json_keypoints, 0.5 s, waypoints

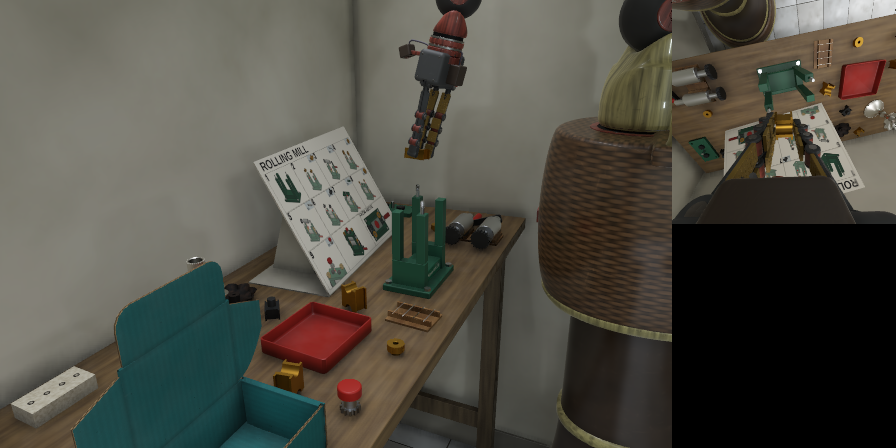R 408 149 277, 23 9 -97, 11 99 12, 27. Camera -4 1128 490, 50 -80 -33, -85 -52 -5
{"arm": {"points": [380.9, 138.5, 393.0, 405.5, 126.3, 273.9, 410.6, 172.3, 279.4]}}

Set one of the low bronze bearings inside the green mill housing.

{"arm": {"points": [373.5, 125.9, 338.5, 393.7, 108.1, 220.3, 393.9, 141.9, 220.1]}}
